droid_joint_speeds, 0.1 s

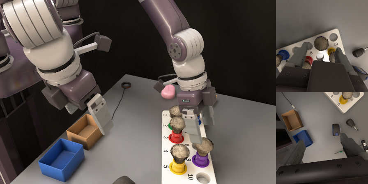R joints 24 -2 40 113 34 35 62, 348 -238 242, 12 29 -95, 91 -41 -1, 94. L joints -29 63 4 66 -7 29 15, 587 -93 137, 31 -11 -95, -34 -94 0, 75. Torso joints 875. Camera 550 -590 545, -22 82 -53, 97 26 0

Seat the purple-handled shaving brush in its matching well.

[0.00, 0.01, 0.00, -0.01, 0.00, 0.00, 0.01, 0.00, -0.01, -0.34, 0.01, 0.24, 0.02, 0.10, -0.01, 0.00, -0.001]
